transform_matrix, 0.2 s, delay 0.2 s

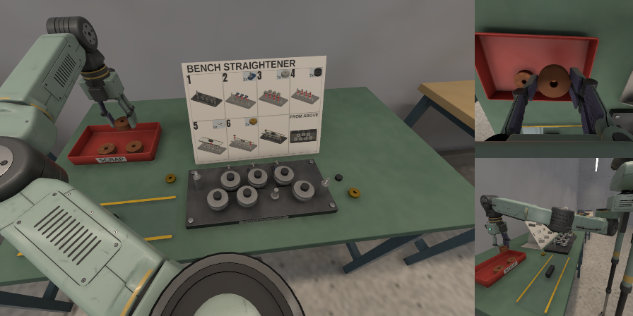R 782 298 102, -1 -2 -100, -1 -100 2, 53. Base. Head -7 49. Camera 234 -9 498, 66 -8 -75, -12 -99 0
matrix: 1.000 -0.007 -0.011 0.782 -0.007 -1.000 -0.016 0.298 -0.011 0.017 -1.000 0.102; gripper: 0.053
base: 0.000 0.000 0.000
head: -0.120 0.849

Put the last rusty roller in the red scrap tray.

matrix: 1.000 -0.008 -0.002 0.809 -0.008 -1.000 -0.005 0.323 -0.002 0.005 -1.000 0.074; gripper: 0.042
